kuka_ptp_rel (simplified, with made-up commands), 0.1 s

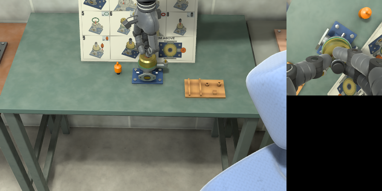R joints 121 10 -111 93 -74 29 162, 760 84 144, 0 0 -100, 98 17 0, 8, tips 0 -16 175, 15 7 176, -15 24 179. Torso joints 560. Base. Camera -232 378 1070, 64 -18 -75, -28 -96 -1

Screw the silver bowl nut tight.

PTP_REL {A1 0.00, A2 0.06, A3 0.01, A4 0.05, A5 0.01, A6 -0.01, A7 0.00}
GRIP(14.5)
SET_thumb({thumb_x 0.0, thumb_y -1.8, thumb_z -0.4})
SET_index({index_x 0.0, index_y 2.6, index_z -0.1})
SET_middle({middle_x 0.0, middle_y 1.6, middle_z -0.3})
